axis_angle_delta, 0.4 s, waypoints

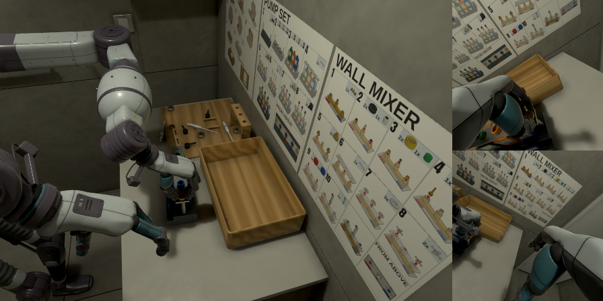R 612 -354 1211, 1 0 -100, 100 0 1, 119, tips 21 -14 152, 30 130 154, 6 130 154. L 705 -98 1028, -1 0 -100, -97 -24 1, 18, tips 22 -39 153, 34 -78 154, 9 -77 154. Camera 765 -637 1711, 10 72 -69, 99 -11 2

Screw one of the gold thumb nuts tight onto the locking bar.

right position: 0.1 0.0 -0.1; rotation: -0.61 0.79 0.00 0.2; thumb: 0.0 0.0 0.0; index: 0.0 0.0 0.0; middle: 0.0 0.0 0.0
left position: 0.1 0.1 0.2; rotation: -0.02 0.00 -1.00 45.9; gripper: 0.2; thumb: 0.0 -1.1 -0.3; index: -0.1 0.3 -0.1; middle: 0.0 0.5 -0.2
